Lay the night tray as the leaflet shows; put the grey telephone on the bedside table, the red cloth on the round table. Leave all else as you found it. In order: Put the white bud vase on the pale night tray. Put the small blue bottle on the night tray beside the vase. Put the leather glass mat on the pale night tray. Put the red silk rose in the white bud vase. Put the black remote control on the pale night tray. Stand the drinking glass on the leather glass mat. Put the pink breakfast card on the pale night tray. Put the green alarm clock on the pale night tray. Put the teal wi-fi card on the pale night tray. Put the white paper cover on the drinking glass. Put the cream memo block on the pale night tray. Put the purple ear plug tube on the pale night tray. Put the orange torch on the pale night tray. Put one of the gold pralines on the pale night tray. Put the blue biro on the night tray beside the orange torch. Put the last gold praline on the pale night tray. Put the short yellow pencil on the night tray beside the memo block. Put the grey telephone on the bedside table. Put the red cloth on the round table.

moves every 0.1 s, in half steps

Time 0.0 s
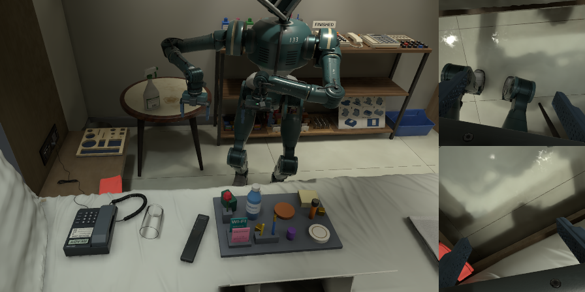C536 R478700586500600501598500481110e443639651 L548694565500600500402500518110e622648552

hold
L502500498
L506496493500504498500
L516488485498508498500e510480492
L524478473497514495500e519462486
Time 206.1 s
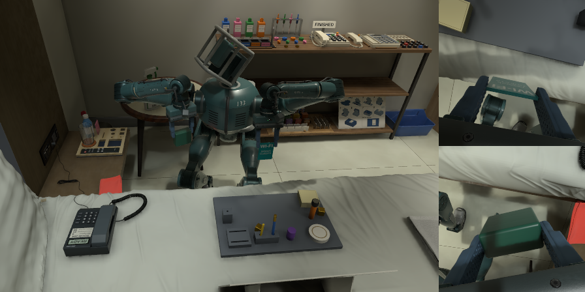C536 R467684525500600500413500451070e406655558 L553684509503597475401500488060e620641550

B498495477
B497492461
B497490448
B496488438
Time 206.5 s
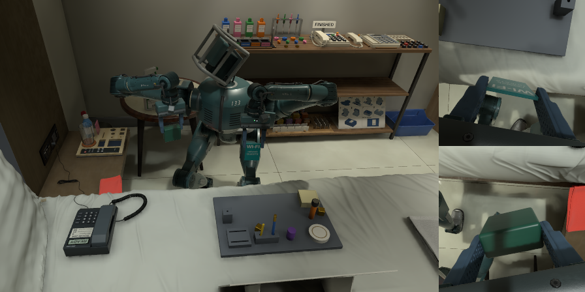C536 R454684533500600500407500462070e398655571 L536684507500597474400500500060e610641541

B495487432
B494486429
B495487432
B495488439
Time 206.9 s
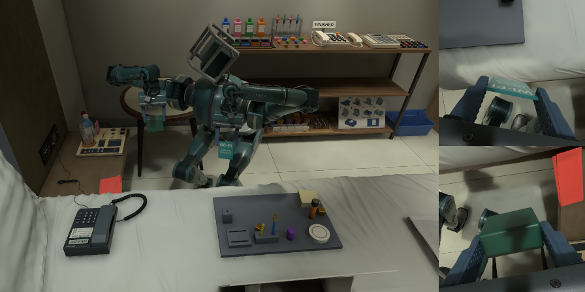C536 R434684551500600500402500482070e387655599 L509684508495597475402500521060e589641527

B496490450
B497493463
B499496479
B500498490
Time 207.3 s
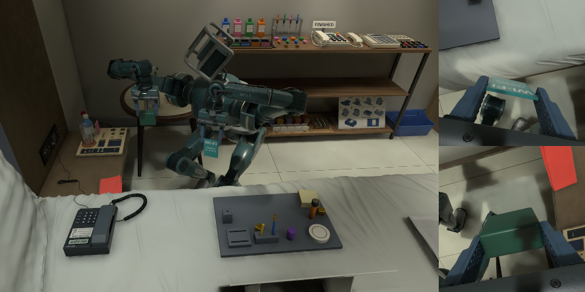C536 R426684561500600500400500491070e383655616 L497684511493597475405500530060e575641521

B501498487
B502496472
B504493456
B505490443
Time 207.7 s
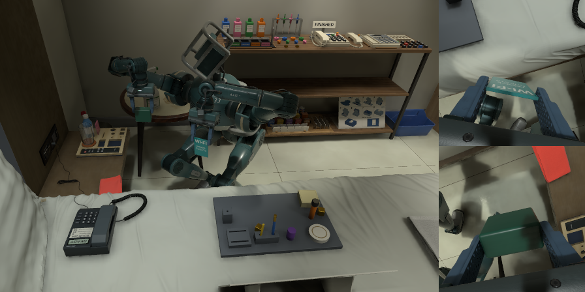C536 R419684569500600500400500501070e382655626 L484684512490597476408500539060e566641516

B505489434
B504488430
B504488430
B505489434
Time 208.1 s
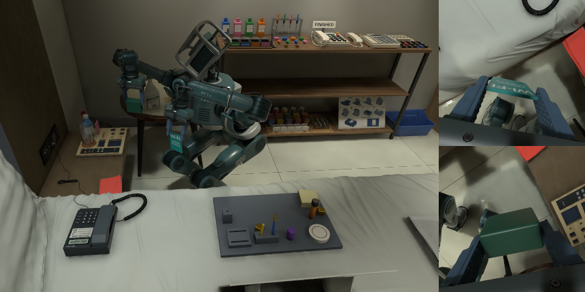C536 R405684589500600500402500521070e381655652 L458684521486597479418500557060e539641507

B504491443
B503492454
B502495469
B502498485
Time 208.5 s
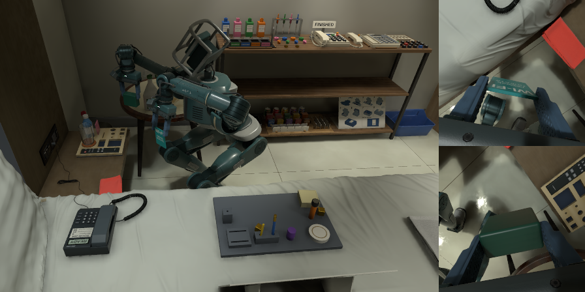C536 R399684602500600500406500533070e383655670 L444684527483597481425501566060e519641505

B502499491
B503499482
B506498465
B509497450
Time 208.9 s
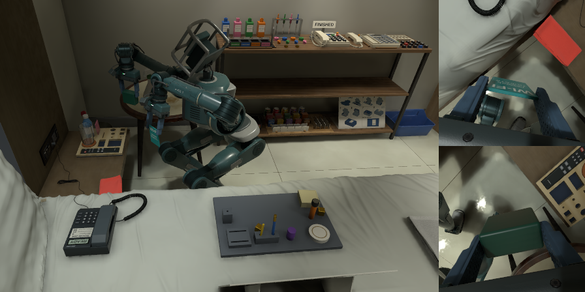C536 R396684609500600500408500540070e385655676 L435684531482597482431500572060e511641503

B511496439
B511496432
B512496429
B512496430
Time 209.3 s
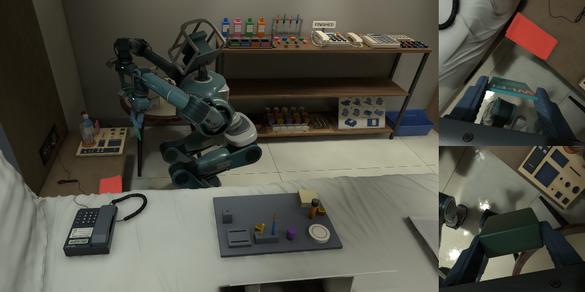C536 R391684628500600500418500558070e393655696 L413684544479597486446500584060e483641501

B511496436
B509496447
B507497460
B504499476
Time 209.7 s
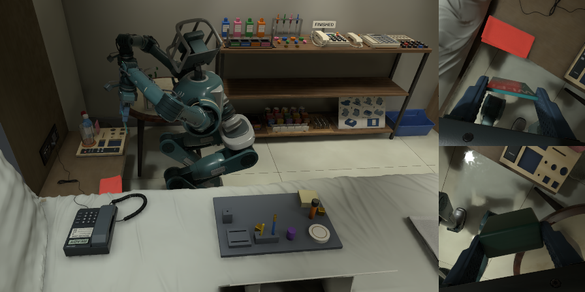C536 R389684643500600500428500569070e402655711 L399684556477597489459500591060e460641504

B502500490
B502501489
B504502475
B508504458
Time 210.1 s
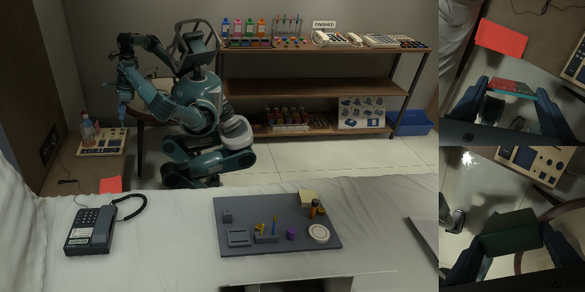C536 R390684647500600500431500573070e405655714 L394684561476597491464500593060e453641505

B511505445
B513506435
B513506430
B513506429
